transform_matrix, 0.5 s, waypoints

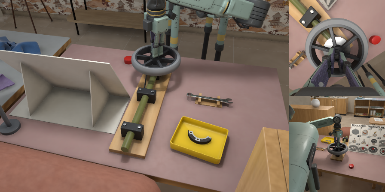R 557 -297 946, 0 0 -100, -88 -48 0, 13. Base. Camera 1403 -389 1459, -75 4 -66, 7 100 -3
matrix: 0.478 -0.879 0.005 0.557 -0.879 -0.478 0.000 -0.297 0.002 -0.004 -1.000 0.946; gripper: 0.013
base: 0.000 0.000 0.000

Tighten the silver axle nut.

matrix: 0.644 -0.765 0.005 0.557 -0.765 -0.644 0.001 -0.297 0.002 -0.004 -1.000 0.946; gripper: 0.022
